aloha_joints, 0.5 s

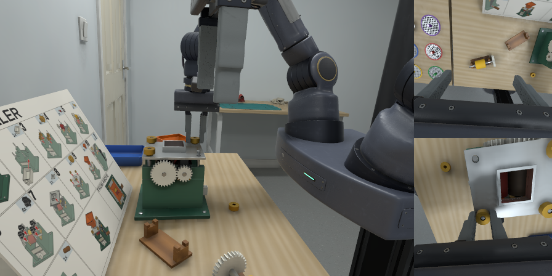R joints -12 35 5 112 -33 44 -45, 409 -112 157, 0 0 -100, 100 -4 0, 23. L joints -1 14 1 95 -21 73 8, 438 269 325, 0 0 -100, 0 -100 0, 110. Torso joints 529. Base. Camera 490 553 345, -16 -95 -27, -99 15 6
[-0.017, 0.241, 0.018, 1.654, -0.370, 1.278, 0.148, 1.00, -0.211, 0.604, 0.090, 1.962, -0.574, 0.766, -0.785, 0.21, 0.529, 0.000, 0.000, 0.000]

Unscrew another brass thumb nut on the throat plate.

[-0.017, 0.241, 0.018, 1.655, -0.370, 1.278, 0.148, 1.00, -0.020, 0.630, 0.335, 1.959, -0.739, 0.847, -1.721, 0.11, 0.529, 0.000, 0.000, 0.000]
